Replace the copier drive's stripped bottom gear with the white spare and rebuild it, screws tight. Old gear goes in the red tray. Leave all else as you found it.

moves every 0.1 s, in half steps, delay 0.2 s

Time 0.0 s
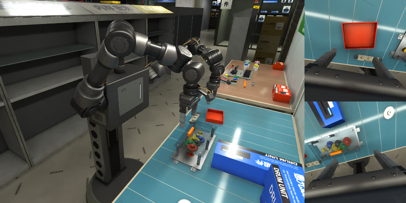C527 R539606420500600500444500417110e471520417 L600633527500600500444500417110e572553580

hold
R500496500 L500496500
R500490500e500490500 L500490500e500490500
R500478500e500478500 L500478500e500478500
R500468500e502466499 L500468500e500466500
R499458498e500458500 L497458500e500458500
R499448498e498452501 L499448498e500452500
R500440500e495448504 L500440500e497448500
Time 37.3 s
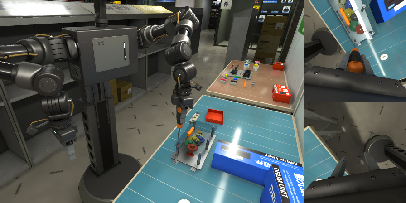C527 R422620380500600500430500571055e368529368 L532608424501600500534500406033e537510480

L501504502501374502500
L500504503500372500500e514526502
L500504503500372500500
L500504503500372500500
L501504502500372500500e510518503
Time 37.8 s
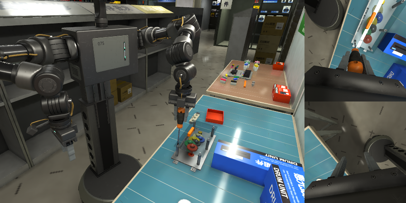C527 R422620380500600500430500571055e368529368 L532608424500600501595500467033e541516481

L500504500500372500500e502500503
L500504500500372500500e501500502
L498504501500372500500e501500502
L498504501500372500500e504504502
L500504500500372500500e502500503
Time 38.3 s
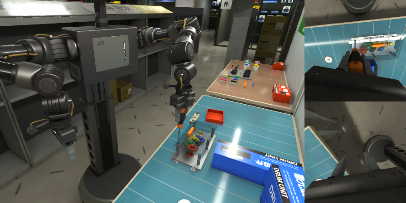C527 R422620380500600500430500571055e368529368 L532608424500600500568500573033e543519481

L500504500500374500500e501500502
L500504500500374500500e503506500
L500504500500372500500e504504502
L500504500500370500500e500502500
L500504500500372500500e500502500
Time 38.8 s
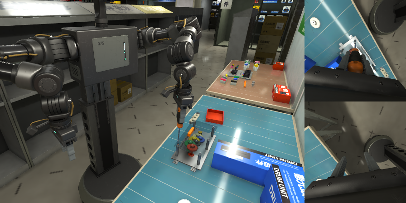C527 R422620380500600500430500571055e368529368 L532608424500600500481500598033e543519482

L500504500500372500500e500502500
L500504500500372500500e500502500
L500504500501380502500e497496500
L500504500501420502500
L500504503500462500500
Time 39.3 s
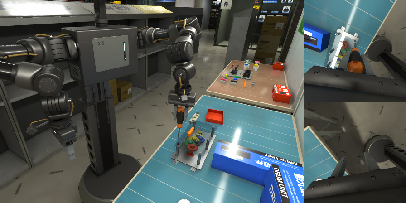C527 R422620380500600500430500571055e368529368 L532608424500600499402500522033e543519482

L500504503500490500500
hold
hold
L500498500
L498492501501506502500
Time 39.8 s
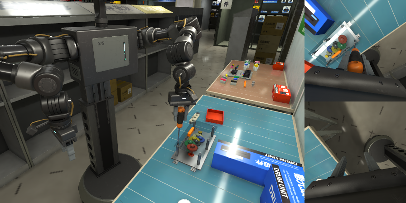C527 R422620380500600500430500571055e368529368 L532608424501600499401500487033e543519482

L498492501500546500500
L498494501500590500500e489474498
L501498502500618500500
L501498502500624500500
L500500500500624500500e482468499
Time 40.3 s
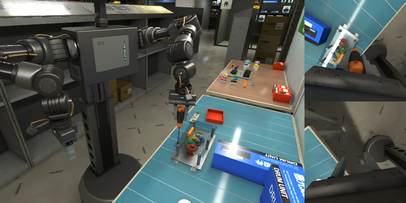C527 R422620380500600500430500571055e368529368 L532607424500600499401500515033e542516482

L500500500499624498500
L501498502500626500500
L500498503500626500500e489484498
L501498502500624500500e496496498
L502500499500624500500e502504499
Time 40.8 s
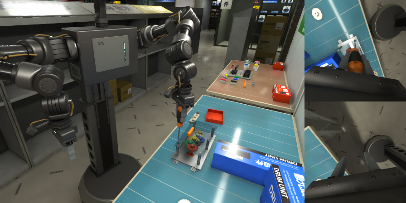C527 R422620380500600500430500571055e368529368 L532607424499600500473500596033e538509481

L502500499500626500500e503504500
L500500500500624500500e499500498
L500498500500626500500e500502500
L500498500500624500500
L500500500500624500500e497498500
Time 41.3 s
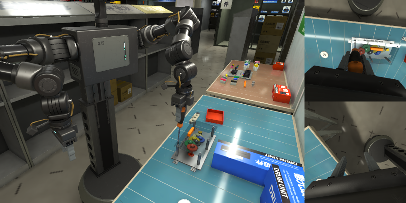C527 R422620380500600500430500571055e368529368 L532607424500600501570500572033e537509481

L500500500500624500500e501500502
L500500500498626501500e504502502
L501500502500624500500e500500500
L501498502500626500500e500498500
L499498498500626500500e500500500
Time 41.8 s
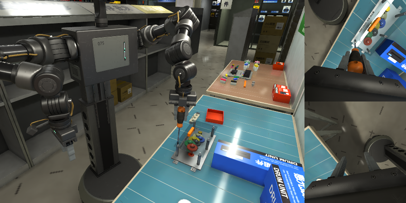C527 R422620380500600500430500571055e368529368 L532607424500600500597500476033e537509480

L499498498500626500500e497498500
L500500500500620500500e496498498
L500504500500596500500
L500510500500556500500
L498510501500486500500
